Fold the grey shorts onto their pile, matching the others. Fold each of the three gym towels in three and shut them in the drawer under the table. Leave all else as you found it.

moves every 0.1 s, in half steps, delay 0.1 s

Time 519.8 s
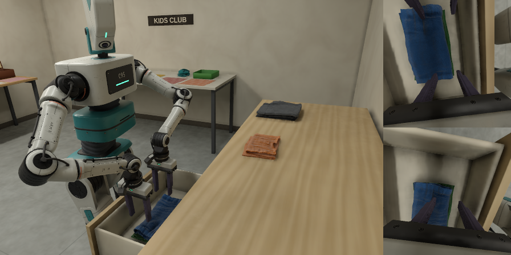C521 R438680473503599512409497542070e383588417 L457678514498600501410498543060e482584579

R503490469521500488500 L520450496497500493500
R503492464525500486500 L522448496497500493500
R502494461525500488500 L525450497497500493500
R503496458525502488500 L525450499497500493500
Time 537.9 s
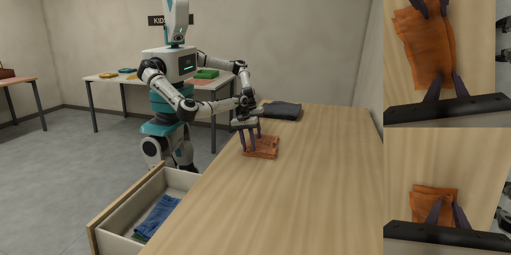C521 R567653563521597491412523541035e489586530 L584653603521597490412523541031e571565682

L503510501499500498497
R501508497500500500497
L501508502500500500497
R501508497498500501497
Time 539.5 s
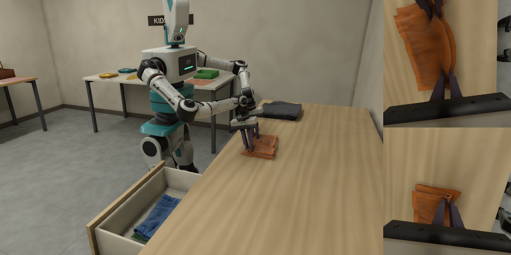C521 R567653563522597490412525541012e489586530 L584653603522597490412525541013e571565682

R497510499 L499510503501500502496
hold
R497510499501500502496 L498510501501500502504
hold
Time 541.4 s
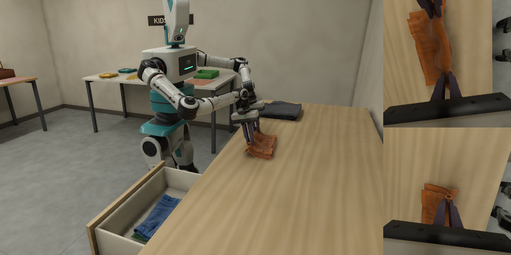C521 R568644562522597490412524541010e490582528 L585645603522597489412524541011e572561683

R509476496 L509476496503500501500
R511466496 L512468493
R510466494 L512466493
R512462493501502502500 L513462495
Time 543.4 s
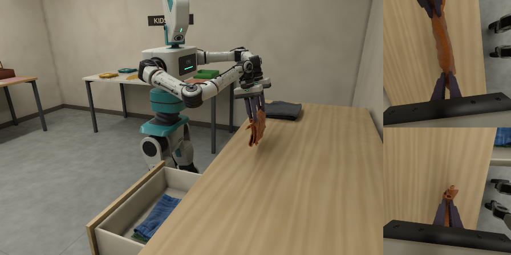C521 R569612559519598491414521547010e495568526 L588612599518598492414520547011e573546679

hold
L500500500
hold
hold
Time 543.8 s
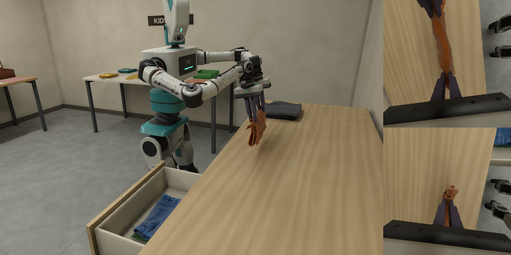C521 R569612559519598491414521547010e495568526 L588612599519598492414520547011e573546679

hold
hold
hold
hold
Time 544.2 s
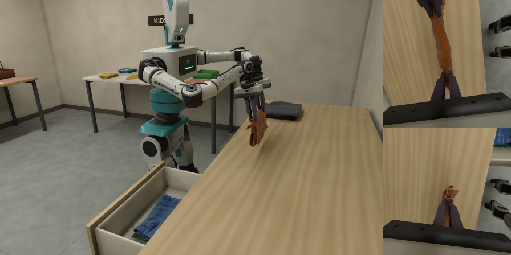C521 R569612559519598491414521547010e495568526 L588612599519598492414520547011e573546679

hold
hold
hold
hold
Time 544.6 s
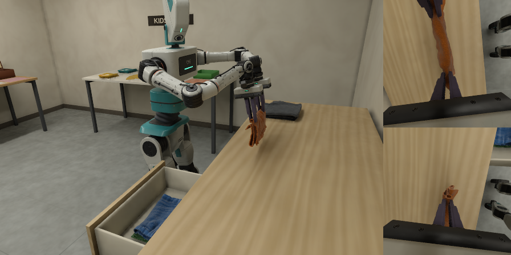C521 R569612559519598491414521547010e495568526 L588612599519598492414520547011e573546679

hold
hold
hold
hold
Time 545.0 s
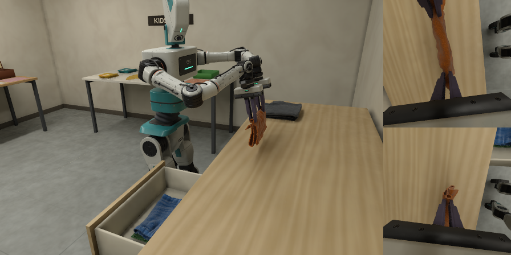C521 R569612559519598491414521547010e495568526 L588612599519598492414520547011e573546679

hold
hold
hold
hold
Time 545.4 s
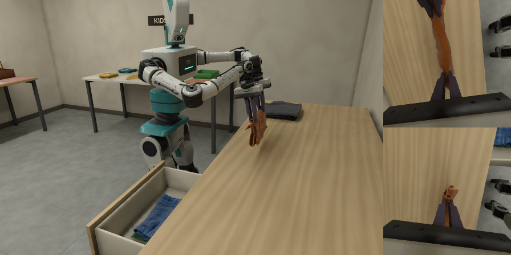C521 R569612559519598491414521547010e495568526 L588612599519598492414520547011e573546679

hold
hold
hold
hold
hold
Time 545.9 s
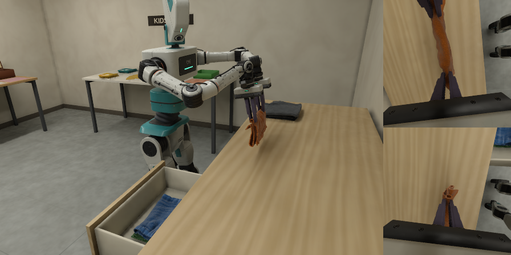C521 R569612559519598491414521547010e495568526 L588612599519598492414520547011e573546679

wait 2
B499500503
B497500508
B494500515
B491500523
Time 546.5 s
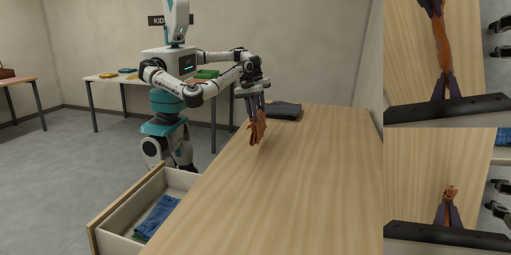C521 R569612561519598492413521545010e496568527 L588612601519598492413520545011e572546681

L501498502 B489500531
R501500502 B487499538
L501500502 B484499544
R501500502500500500497 B482499550
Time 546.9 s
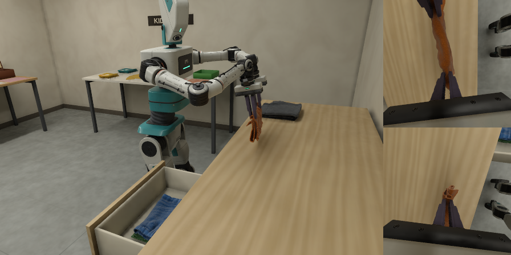C521 R572612577520598494409521535010e504568535 L586612619520598494408520535011e560546697

R499498503 B480499556
L499500503 B478499561
B476499566
R498498501500498500500 B475498570
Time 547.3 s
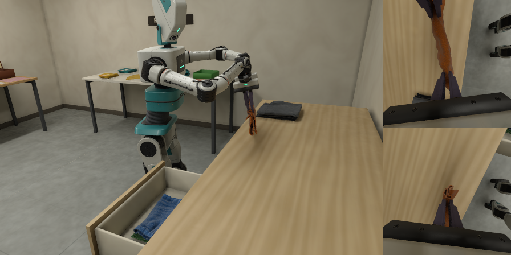C521 R573612599521598497404521520010e511568545 L580612643520598497404520520011e545546713

B473498574
R500500500500498500497 L500498500 B472498577
B471498580
L501498502500498500504 B471498582
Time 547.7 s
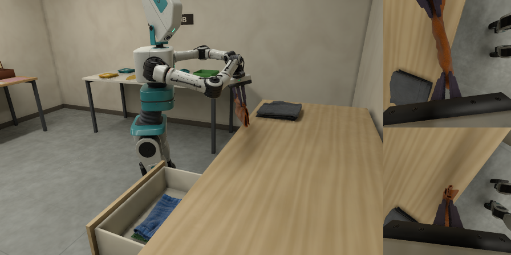C521 R566612635520598503402520494009e521568569 L562612679520598502402520494011e506546740

L500500500 B471498583
B470498583
B470497582
B471497582
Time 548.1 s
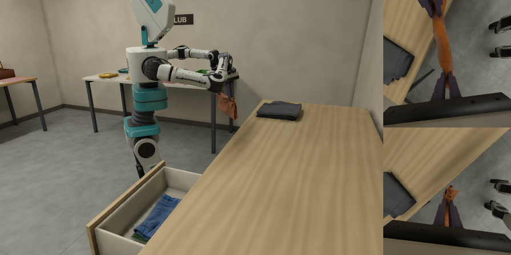C521 R551612667519598507407520469009e524568592 L536612709519598507407520469010e467546753

B471498581
B472498578
L500500500500500500504 B473498575
B474498572
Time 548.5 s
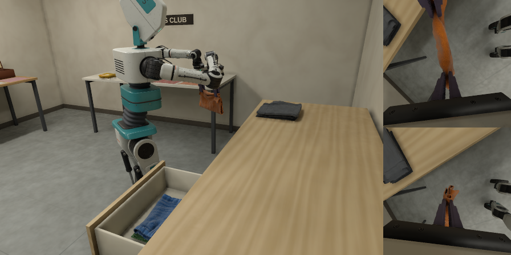C521 R530612693517598512417520448009e522568613 L506612730517598512417521448009e428546756

B476499568
B478499563
L500500500 B479499558
R502500499 B481499552
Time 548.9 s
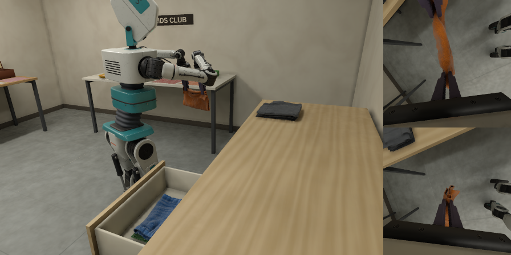C521 R509612710514598515429520433009e516568630 L478612741514598515429520433009e396546752

B483499546
R502500499502500499497 L502500499 B486499540
B488500533
R502500499500500500500 B491500526
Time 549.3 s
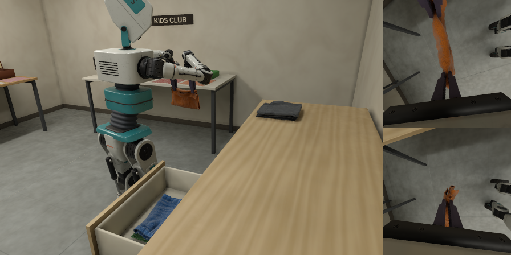C521 R494612718513598517437521425009e511568639 L459612745512598516437521425009e376546745

B493500518
R502500499 L502500499 B496500511
B498500504
B494500501
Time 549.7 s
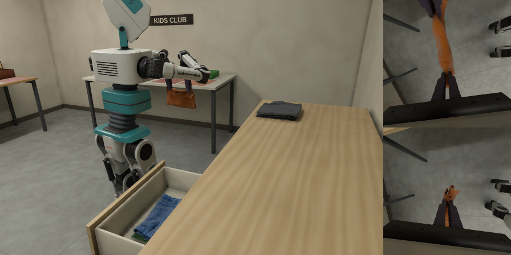C521 R489612720512598517440521423009e510568642 L453612745512598517440521422009e371546743

B484500500
B472500500
L499496496502500499500 B462500500
B454500500
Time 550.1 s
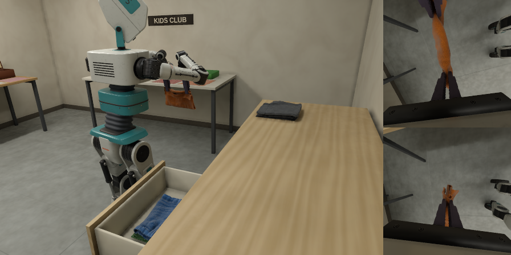C521 R483612711512598517440521423009e503568633 L447612737511598517440520422009e365546734

B446500500
B440500500
B436500500
B434500500
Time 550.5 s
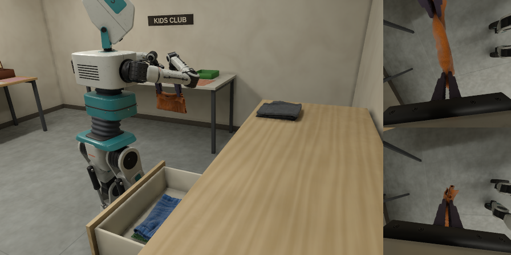C521 R468612690512598517440521423009e488568613 L432612716511598517440521423009e350546714

B434500500
B436500500
B439500500
B443500500
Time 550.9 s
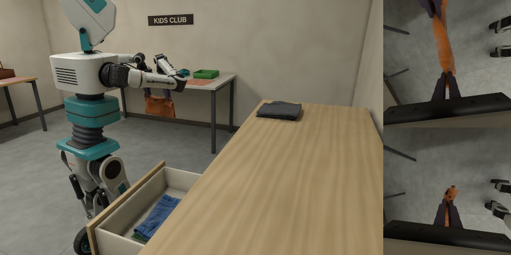C521 R452611667512598518440521423009e472568590 L416612693512598517440521423009e333546691

B450500500
B458500500
B467500500
B477500500
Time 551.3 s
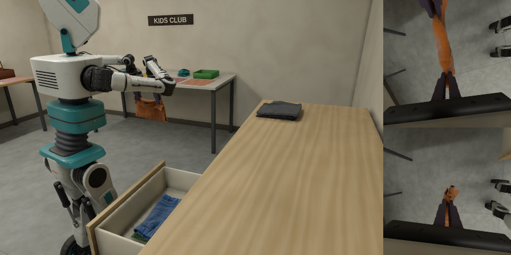C521 R440611652512598518440521423009e461568574 L404612677512598518440521423009e322546675

B488500500
R501502502498500501500 B497500499
B501500493
B501500486
